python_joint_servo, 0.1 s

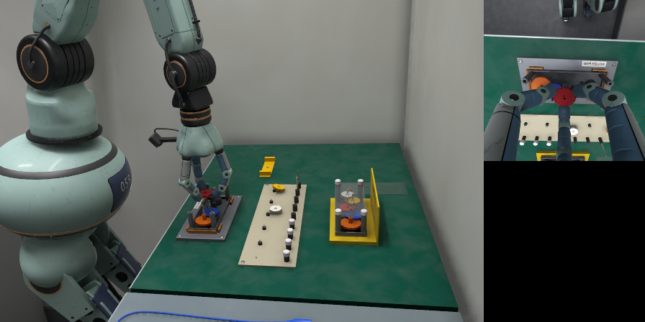R joints 25 23 135 11 15 -88, 290 -143 68, 0 0 -100, 60 80 0, 27, tips 0 -22 146, 19 11 146, -19 11 146. Torso joints 291. Base. Camera 426 -980 475, -6 92 -38, 100 3 -8
arm.servo_j([0.433, 0.410, 2.364, 0.194, 0.269, -1.541])
arm.gripper.move(0.027)
arm.move_thumb(0.000, -0.022, 0.146)
arm.move_index(0.019, 0.011, 0.146)
arm.move_middle(-0.019, 0.011, 0.146)
torso.move(0.291)
base.move(0.000, 0.000, 0.000)

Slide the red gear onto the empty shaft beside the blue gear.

arm.servo_j([0.433, 0.416, 2.364, 0.198, 0.264, -1.544])
arm.gripper.move(0.012)
arm.move_thumb(0.000, -0.018, 0.145)
arm.move_index(0.014, 0.009, 0.145)
arm.move_middle(-0.014, 0.008, 0.144)
